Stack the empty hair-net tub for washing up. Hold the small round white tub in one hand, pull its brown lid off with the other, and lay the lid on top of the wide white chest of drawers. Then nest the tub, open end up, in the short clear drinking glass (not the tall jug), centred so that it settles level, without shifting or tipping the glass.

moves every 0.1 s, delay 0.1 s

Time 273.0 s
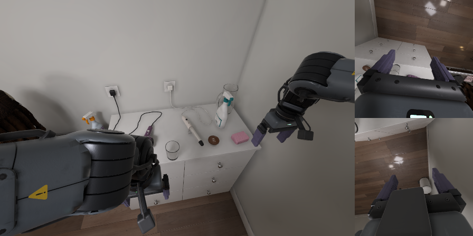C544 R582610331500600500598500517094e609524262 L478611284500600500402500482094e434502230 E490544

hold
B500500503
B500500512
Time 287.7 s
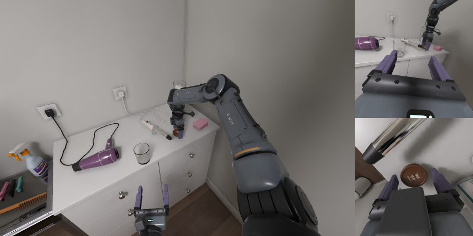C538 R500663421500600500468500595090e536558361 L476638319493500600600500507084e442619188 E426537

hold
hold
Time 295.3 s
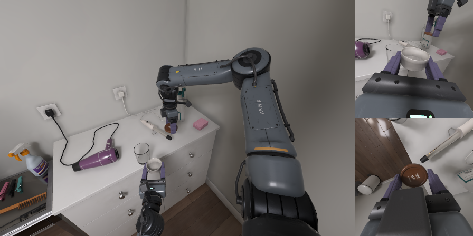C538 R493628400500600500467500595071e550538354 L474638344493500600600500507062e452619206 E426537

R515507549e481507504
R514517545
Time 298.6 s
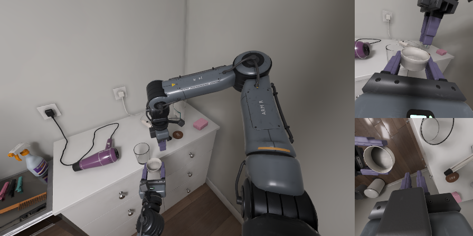C538 R480630357499600501468499595019e551538354 L474638344493500600600500507062e452619206 E426537

R485490453
R488505464
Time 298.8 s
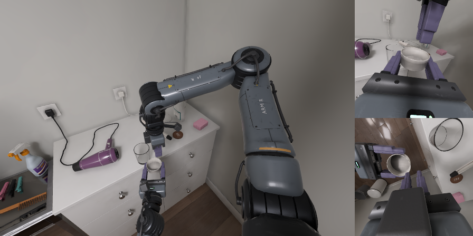C538 R476627347499600501468499595019e547535352 L474638344493500600600500507062e453619206 E426537

R492520478
R496522490
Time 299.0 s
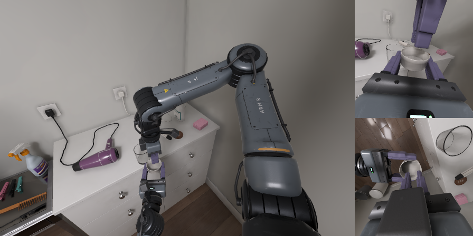C538 R475631341500600500468500595019e544535352 L474638344493500600600500507062e452619206 E426537

R499517497500500500516
R500509500
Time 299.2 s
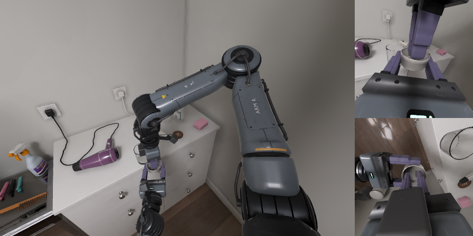C538 R474636341500600501468499595019e542536353 L474638344493500600600500507062e452619206 E426537

R500503500
hold
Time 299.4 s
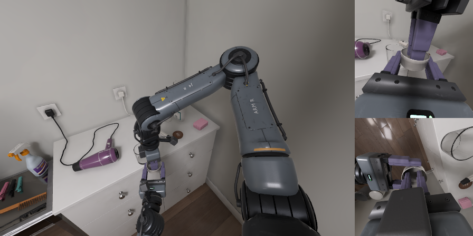C538 R474636341500600500468499595029e542536353 L474638344493500600600500507062e452619206 E426537

hold
hold
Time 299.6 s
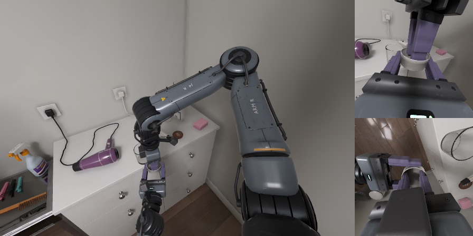C538 R474636341499600500468499595031e542536353 L474638344493500600600500507062e452619206 E426537

hold
hold
L500500500500500500518
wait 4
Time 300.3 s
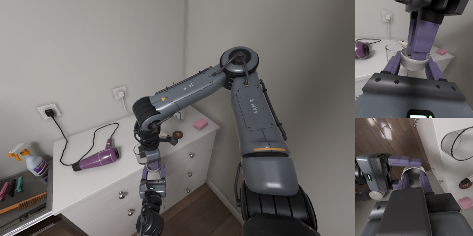C538 R474636341499600500468499595031e542536353 L474638344493500600600500507063e452619206 E426537

hold
hold
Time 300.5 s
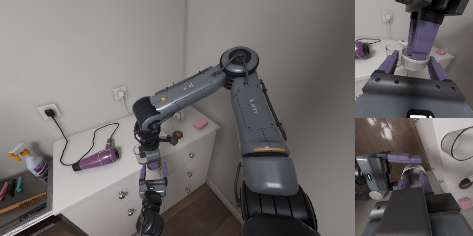C538 R474636341500600500468500595031e542536353 L474638344493500600600500507080e452619206 E426537

hold
L500500500
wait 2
R500493500 L500500495
R498487502 L501500488
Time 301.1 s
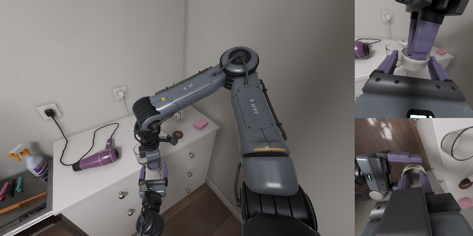C538 R474636341500600500468500595031e542536353 L474638344493500600600500507080e452619206 E426537

R491485512 L501500477
R483487524 L502500469
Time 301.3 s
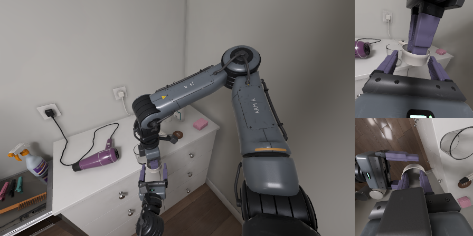C538 R474632342499600500468500595031e542534352 L475638340493500600600500507080e449619202 E426537

R477494532 L501500465
R473501537 L502500466e485497476
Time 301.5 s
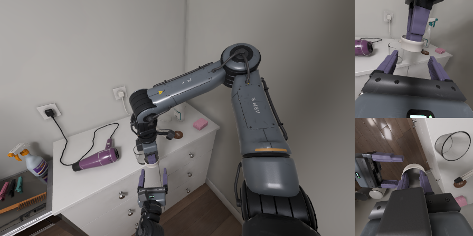C538 R469630348500600500468500595031e538533351 L475638333493500600600500507080e446619196 E426537

R472505539500499500500 L502500475e490497483
R472506540 L501500485
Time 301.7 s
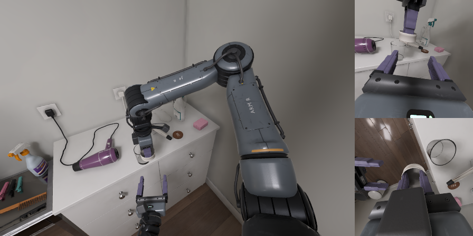C538 R463631356500600500468500595031e531533350 L476638326493500600600500507080e444618192 E426537

R474507539500500500500 L501500494
R477508534 L500500498
